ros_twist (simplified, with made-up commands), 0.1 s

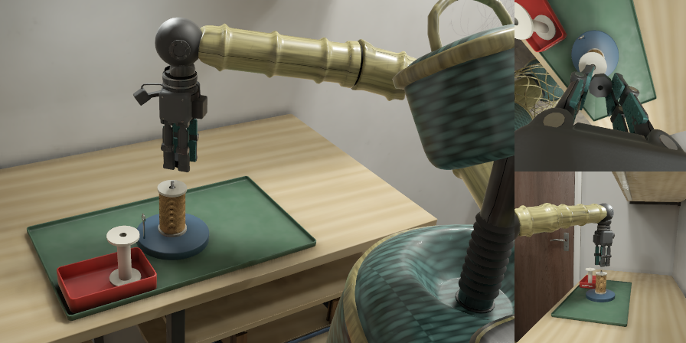R 693 212 188, 0 -1 -100, 86 -51 1, 32. Camera -429 436 805, 82 -28 -49, -29 -95 6

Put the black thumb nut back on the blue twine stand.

twist: {linear: {x: -0.022, y: 0.044, z: -0.041}, angular: {x: 0.03, y: 0.01, z: 0.30}}
gripper: {position: 0.022}
